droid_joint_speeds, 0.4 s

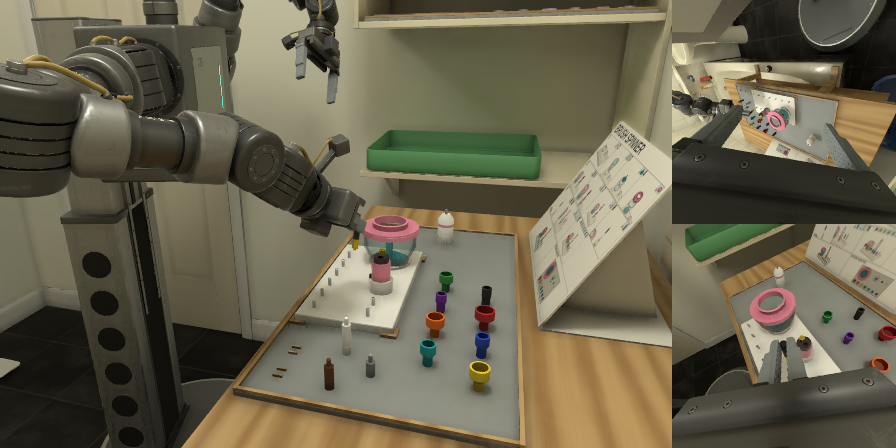R joints 98 86 -115 137 -22 -3 -103, 423 -285 150, 48 66 -57, 81 -59 0, 9. L joints 160 -17 146 140 71 34 156, 340 136 331, -6 -59 -80, 51 67 -53, 110. Torso joints 691. Base. Camera 420 -1072 440, -3 94 -35, 100 3 -2

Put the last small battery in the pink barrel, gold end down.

[0.00, -0.05, -0.01, -0.06, 0.03, 0.02, 0.00, 0.94, 0.00, 0.00, 0.00, 0.00, 0.00, 0.00, 0.00, 0.00, 0.000, 0.000, 0.000, 0.000]
